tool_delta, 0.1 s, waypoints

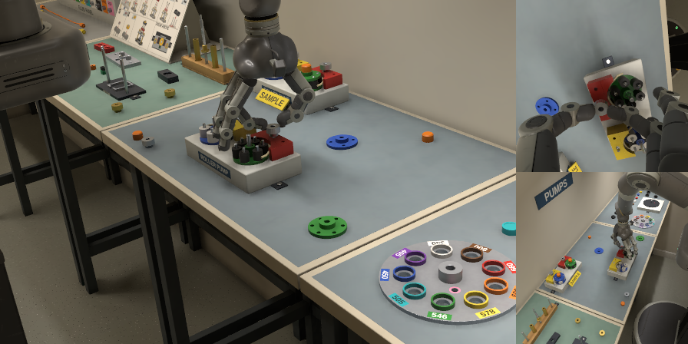R -24 514 1246, 0 100 1, -98 0 -21, 17, tips 0 -23 158, 30 95 176, 0 18 160, -30 96 176. Base. Camera 602, -4 44 90, 100 10 0

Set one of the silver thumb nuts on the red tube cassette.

R500501503500500503502t500499500i500500501m500502500r500501499 B500500500
